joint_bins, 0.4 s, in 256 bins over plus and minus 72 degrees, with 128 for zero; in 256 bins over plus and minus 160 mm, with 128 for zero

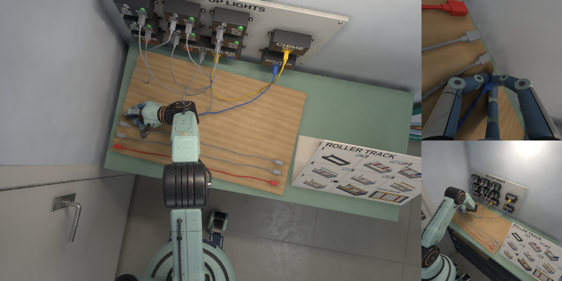R joints -12 46 95 -102 -56 96, 485 321 888, -4 84 -55, 84 32 43, 8, tips 0 -15 146, 7 4 143, -10 9 145. Torso joints 270. Base. Camera 347 27 2015, 8 -1 -100, 17 -98 2

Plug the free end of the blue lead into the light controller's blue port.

130 124 130 125 126 130 0 128 127 129 132 130 131 124 128 130 128 128 128 128
